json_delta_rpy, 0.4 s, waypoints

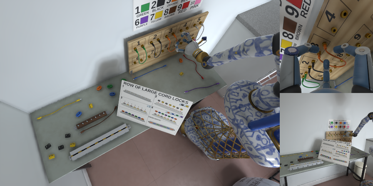R 572 358 295, 96 21 -17, -17 -4 -99, 41, tips 0 -29 133, 25 14 133, -25 14 133. Base. Camera -27 850 1016, 38 -16 -91, -29 -96 4

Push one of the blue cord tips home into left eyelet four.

{"arm": {"position": {"x": -20.5, "y": 4.4, "z": 8.1}, "rotation": {"roll": 1.0, "pitch": 4.0, "yaw": -0.5}, "grip": 0.42, "thumb": {"thumb_x": 0.0, "thumb_y": -10.7, "thumb_z": 9.1}, "index": {"index_x": 9.7, "index_y": 5.6, "index_z": 9.5}, "middle": {"middle_x": -10.6, "middle_y": 6.1, "middle_z": 10.6}}, "base": {"forward": 0.1, "left": 0.0, "turn_left": 0.0}}
